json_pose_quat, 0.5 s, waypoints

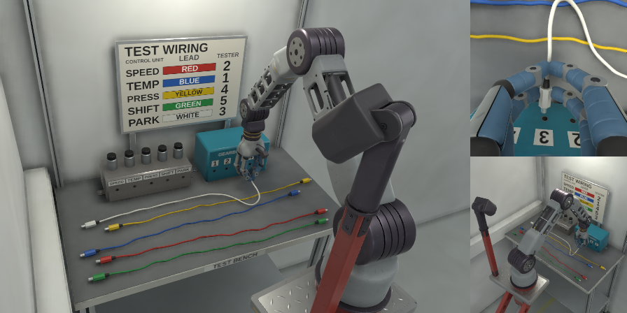R 763 -98 66, -8 0 -100, 0 100 0, 0, tips 19 -3 146, 18 6 146, -18 8 146, -18 -18 146. Base. Camera -124 626 905, 67 -49 -56, -53 -84 10
{"arm": {"position": [0.763, -0.098, 0.066], "rotation": [0.038, 0.001, -0.999, 0.001], "gripper": 0.000, "thumb": [0.019, -0.003, 0.146], "index": [0.018, 0.006, 0.146], "middle": [-0.018, 0.008, 0.146], "ring": [-0.018, -0.018, 0.146]}, "base": [0.000, 0.000, 0.000]}

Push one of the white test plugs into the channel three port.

{"arm": {"position": [0.770, -0.096, 0.056], "rotation": [0.036, 0.000, -0.999, 0.000], "thumb": [0.018, 0.029, 0.124], "index": [0.018, -0.037, 0.112], "middle": [-0.018, -0.034, 0.113], "ring": [-0.018, 0.027, 0.117]}}
